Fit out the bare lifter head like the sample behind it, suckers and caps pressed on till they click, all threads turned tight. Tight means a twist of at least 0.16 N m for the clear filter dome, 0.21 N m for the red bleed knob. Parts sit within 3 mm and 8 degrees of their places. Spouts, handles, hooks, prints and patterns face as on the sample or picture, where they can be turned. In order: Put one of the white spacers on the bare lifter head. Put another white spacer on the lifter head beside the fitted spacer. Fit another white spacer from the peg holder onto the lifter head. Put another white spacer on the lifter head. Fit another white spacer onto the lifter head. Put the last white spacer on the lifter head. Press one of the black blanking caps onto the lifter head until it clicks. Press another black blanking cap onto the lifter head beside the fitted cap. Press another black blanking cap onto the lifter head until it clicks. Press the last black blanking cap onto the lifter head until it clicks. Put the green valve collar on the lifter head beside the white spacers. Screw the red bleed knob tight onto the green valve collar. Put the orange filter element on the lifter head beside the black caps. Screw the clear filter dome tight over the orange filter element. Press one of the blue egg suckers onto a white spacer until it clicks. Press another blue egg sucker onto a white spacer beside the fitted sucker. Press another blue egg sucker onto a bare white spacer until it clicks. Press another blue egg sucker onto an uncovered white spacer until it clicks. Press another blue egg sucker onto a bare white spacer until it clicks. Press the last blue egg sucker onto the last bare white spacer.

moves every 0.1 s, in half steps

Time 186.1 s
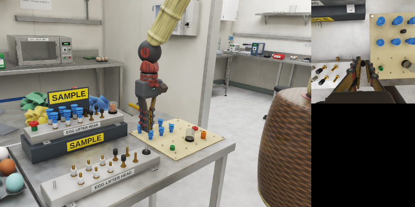C518 R496588462500600500576500566013e552433440

R445490408
R447492414
R457496428
R466500445
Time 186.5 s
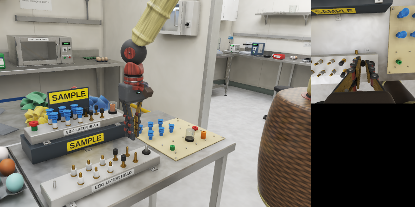C518 R485587446501600501576499566013e547435429

R481504463
R491506480
hold
R502500498
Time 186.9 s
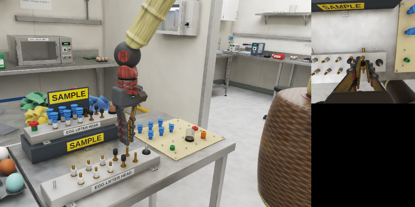C518 R481589439500600500576500566013e545437426

hold
hold
R504504500
R504512500
